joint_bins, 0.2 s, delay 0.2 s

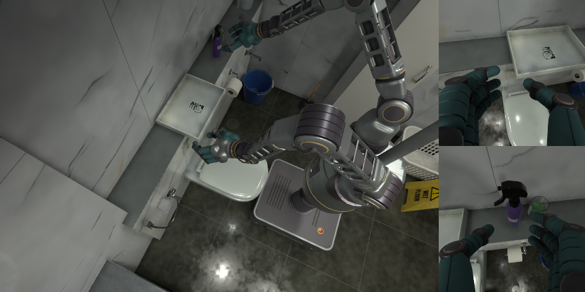R joints 7 41 -21 98 134 13 -59, 901 -473 1088, 71 -6 -70, -10 -99 -2, 94, tips 0 -63 232, 37 59 235, 0 60 235, -37 59 235. L joints -8 41 -18 128 -13 -34 84, 751 174 1044, 71 -15 -69, -19 -98 3, 60, tips 0 45 232, 37 -43 234, 0 -43 235, -37 -43 235. Torso joints 236. Camera 515 681 2305, 12 -38 -92, -91 -42 5

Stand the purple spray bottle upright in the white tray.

128 128 128 128 128 128 128 119 128 128 128 128 128 128 128 128 128 128 128 128 128 128 128 128 128 128 128 76 128 128 128 128 128 128 128 128 128 128 128 128 128
